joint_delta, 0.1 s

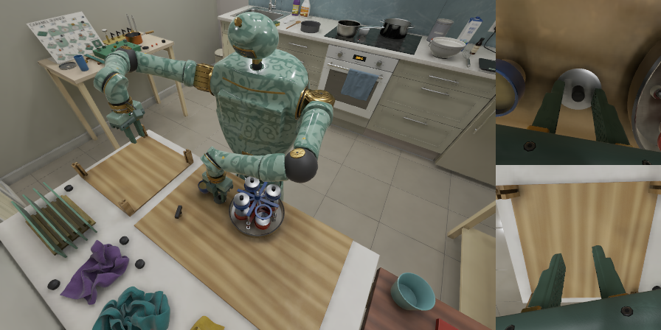R joints 130 64 -106 112 -113 119 -87, 433 -317 238, 0 0 -100, 100 8 0, 32. L joints 102 12 -109 105 112 -84 109, 405 4 32, 1 0 -100, 14 99 0, 32. Torso joints 297. Base. Camera 808 335 773, -60 -31 -74, -46 89 0

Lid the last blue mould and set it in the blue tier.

L499499500498500500499468
